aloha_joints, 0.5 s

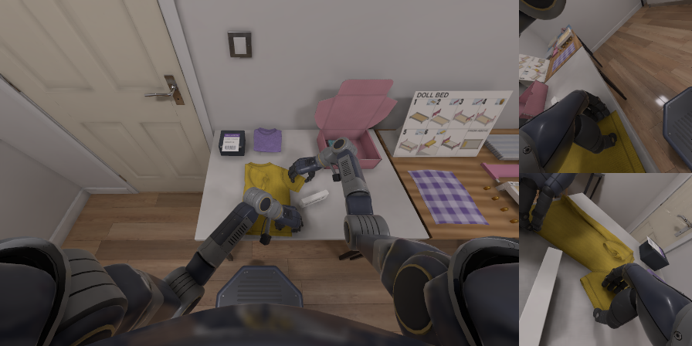R joints 21 38 -20 48 52 -87 -96, 529 -183 796, 1 4 -100, 6 100 4, 44, tips 15 17 124, 21 76 125, 4 76 125, -13 76 121, -28 79 109. L joints -37 9 -3 86 30 -74 -56, 310 -105 795, 0 2 -100, 6 100 2, 36, tips 15 -21 124, 21 -72 126, 4 -72 125, -13 -73 121, -28 -75 109. Torso joints 637. Base. Head 0 56. Camera 103 -1 1486, 56 0 -83, 0 -100 0
[-0.638, 0.152, -0.059, 1.508, 0.521, -1.287, -0.982, 0.37, 0.015, -0.021, 0.124, 0.021, -0.072, 0.126, 0.004, -0.072, 0.125, -0.013, -0.073, 0.121, -0.028, -0.075, 0.109, 0.370, 0.656, -0.350, 0.844, 0.901, -1.519, -1.674, 0.45, 0.015, 0.017, 0.124, 0.021, 0.076, 0.125, 0.004, 0.076, 0.125, -0.013, 0.076, 0.121, -0.028, 0.079, 0.109, 0.637, 0.000, 0.000, 0.000, 0.000, 0.978]

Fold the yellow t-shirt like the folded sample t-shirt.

[-0.632, 0.151, -0.056, 1.503, 0.524, -1.288, -0.992, 0.19, 0.016, -0.036, 0.121, 0.021, -0.064, 0.124, 0.004, -0.068, 0.124, -0.013, -0.066, 0.121, -0.028, -0.068, 0.109, 0.366, 0.660, -0.347, 0.822, 0.910, -1.516, -1.692, 0.30, 0.016, 0.030, 0.122, 0.020, 0.070, 0.124, 0.004, 0.072, 0.124, -0.013, 0.070, 0.121, -0.028, 0.073, 0.109, 0.637, 0.000, 0.000, 0.000, 0.000, 0.978]
